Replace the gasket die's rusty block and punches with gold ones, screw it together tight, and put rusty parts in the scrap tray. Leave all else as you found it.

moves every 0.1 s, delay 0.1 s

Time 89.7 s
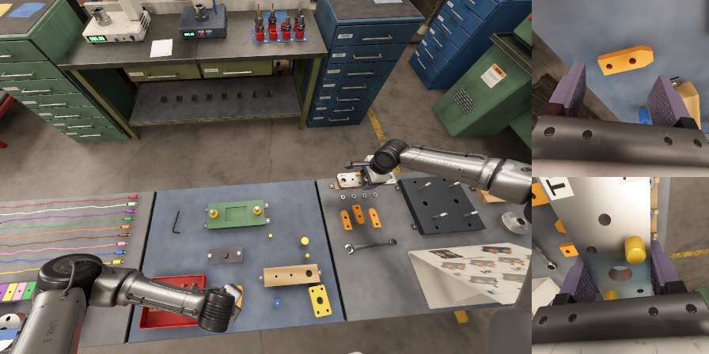C562 R598669336500600500492500600058e634577280 L474687234500600500556500583073e394620249

L557501502500517500500
L557500502500517500500
L556500501500517499500
L556500501500517499500
L556500502500517500500
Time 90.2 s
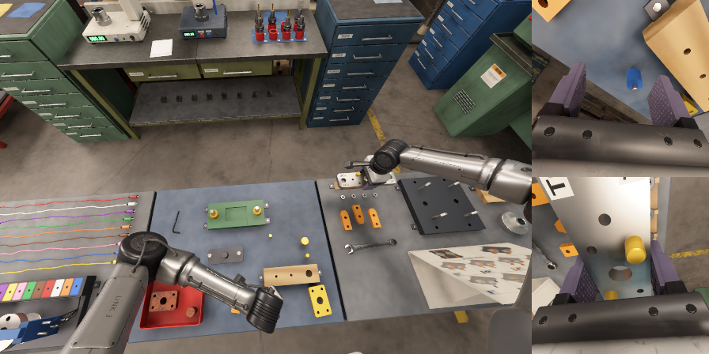C562 R598669336500600500492500600058e634577280 L503687234500600500579500561073e425627262

L556500502501516500500
L556500502500516499500
L555500501500517499500
L554500502500517500500
L552501502500515500500e545507487
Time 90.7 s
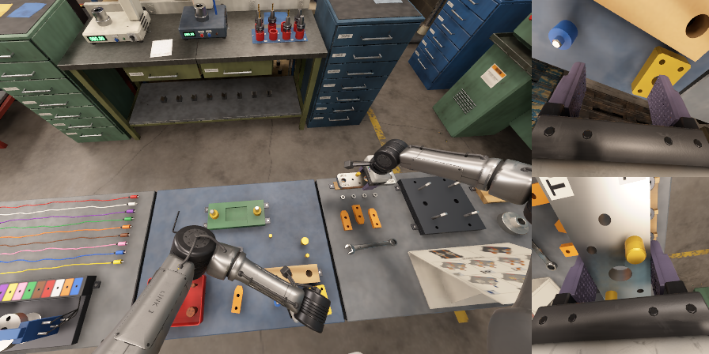C562 R598669336500600500492500600058e634577280 L532687235500600500594500535073e455627266

L543503502500512499500e531517478
L529506500500509499500e518519477
L515506501501505500500e509513484
L506504502e503506492
hold
